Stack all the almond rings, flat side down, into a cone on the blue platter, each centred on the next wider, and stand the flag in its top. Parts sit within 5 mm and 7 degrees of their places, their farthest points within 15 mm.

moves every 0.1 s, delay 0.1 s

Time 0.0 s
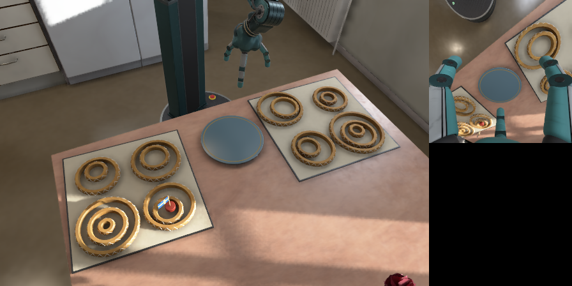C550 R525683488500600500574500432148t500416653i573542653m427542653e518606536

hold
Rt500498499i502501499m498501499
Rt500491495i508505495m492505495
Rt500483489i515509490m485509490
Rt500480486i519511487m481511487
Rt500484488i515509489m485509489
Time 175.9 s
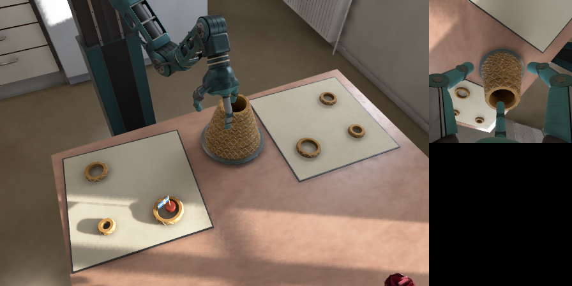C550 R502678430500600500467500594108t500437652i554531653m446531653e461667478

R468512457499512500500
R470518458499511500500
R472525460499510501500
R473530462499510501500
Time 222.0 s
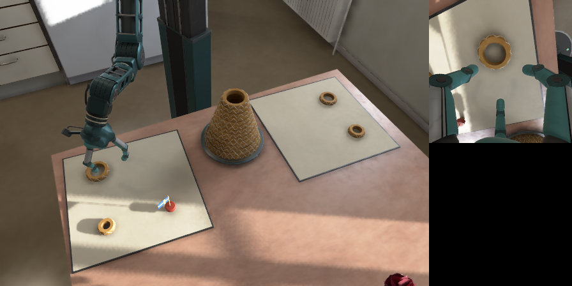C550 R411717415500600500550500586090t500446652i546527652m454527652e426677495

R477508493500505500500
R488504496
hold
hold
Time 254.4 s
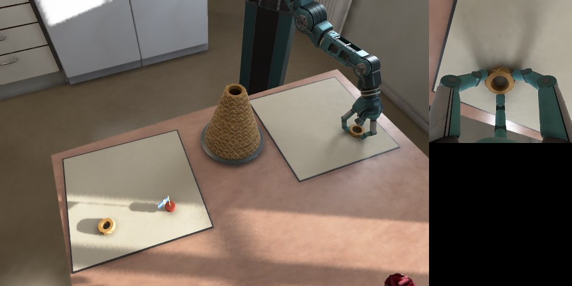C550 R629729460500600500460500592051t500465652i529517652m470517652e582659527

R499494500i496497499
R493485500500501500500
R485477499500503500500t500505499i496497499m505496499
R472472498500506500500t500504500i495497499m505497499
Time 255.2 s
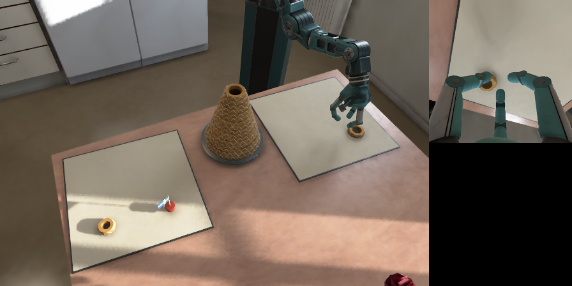C550 R613714459501600500472500596035t500472652i522513651m479512651e574667530

Rt500504500i497498500m503498500
Rt500505500i496498500m504498500
R500499500m504498500
R499499500t500505500i497498500m504498500
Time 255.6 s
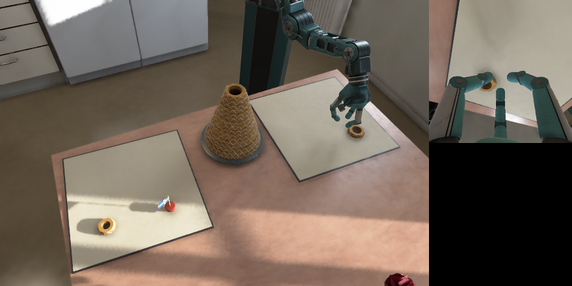C550 R614714459500600500472500596028t500476652i519511652m481511652e573667530

R499500500t500505500i496498500m504498500 B500500500
Rt500505500m504498500
Rt500497500i503502500m496503500
Rt500489500i509505500m490506500
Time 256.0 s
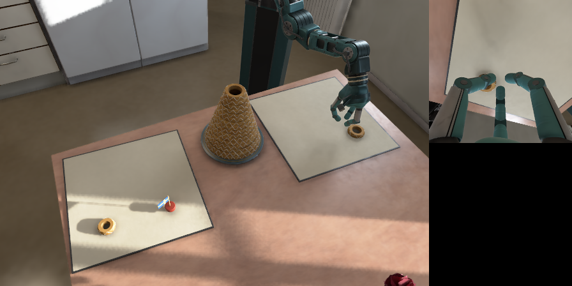C550 R613714459500600500472500596019t500482652i516509652m485508652e573667530

Rt500484500i514508500m485509500
Rt500482500i516509500m484510500
Rt500484500i515509500m485509500
Rt500490500
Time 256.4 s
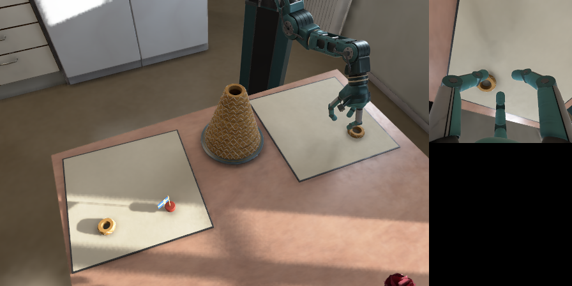C550 R613714459500600500472500596055t500463653i530518652m470518652e573667530

hold
hold
hold
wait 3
R501500501
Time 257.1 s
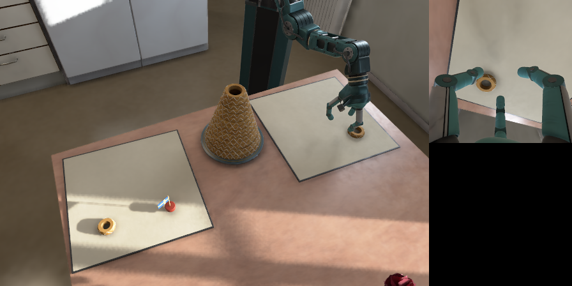C550 R613714459500600500472500596071t500456653i538522652m462522652e573667530

hold
hold
hold
R502498500
R507498501500499500500
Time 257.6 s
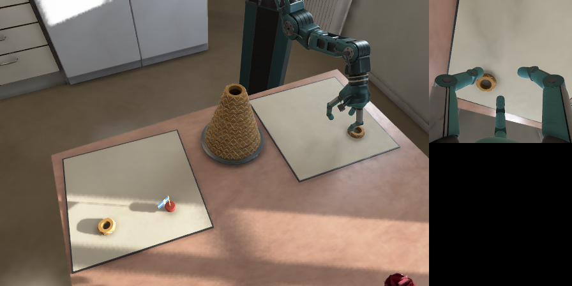C550 R614714459500600500472500596071t500456653i538522652m462522652e573667530

R518502502500496500500
R529507502500494500500
R533512502500494500500
R530514502500495500500
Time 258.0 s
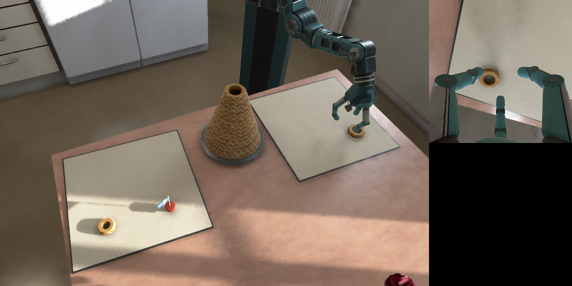C550 R621715459500600500467500594071t500456653i538522652m462522652e577664529

R520511502499496500500
R510505501
R503502500
R500500500500500499500
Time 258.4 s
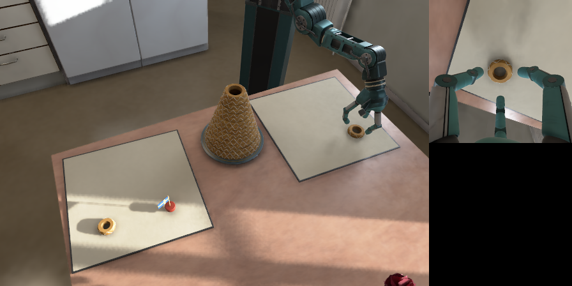C550 R630720460499600500462500592071t500456653i538522652m462522652e582660528

hold
hold
R499506499
R498512499
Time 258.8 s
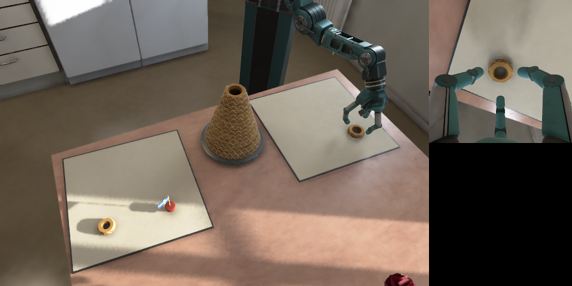C550 R630720460500600500462500592071t500456653i538522652m462522652e582660528

R498518499
R498521500
R499517500
R500510500
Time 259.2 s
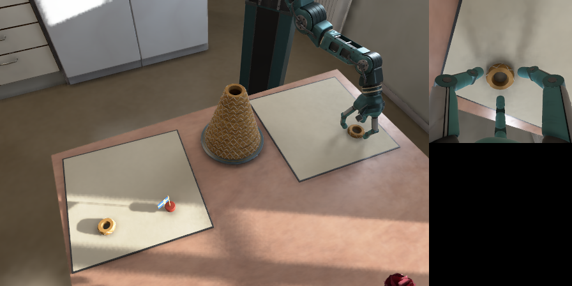C550 R629727460500600500462500592071t500456653i538522652m462522652e582659528

hold
hold
hold
Rt500503500i498499500m502499500
Rt500505500i496498500m504498500
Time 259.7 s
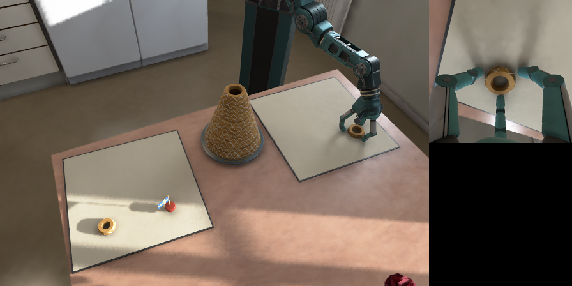C550 R629730460500600500462500592071t500456653i538522652m462522652e582659527

Rt500505500
Rt500505500i496498500m504498500
Rt500505500i496498500m504498500
Rt500505500i496498500m504498500
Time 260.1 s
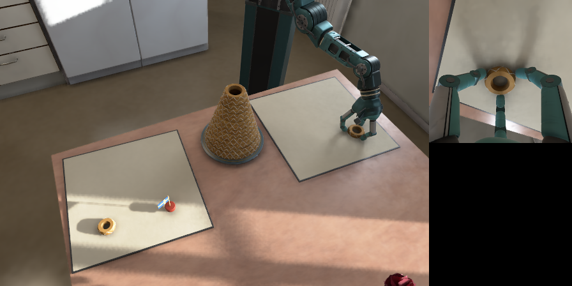C550 R629730460500600500462500592061t500462653i534520652m466520652e582659527

Rt500505500i496498500m504498500
Rt500502500i496498500m504498500
Rt500503499i497498499m504498499
Rt500507498i492495498m508495498
Rt500511497i488493496m513493496
Ri488493496
Rt500510497
Rm512493496
hold
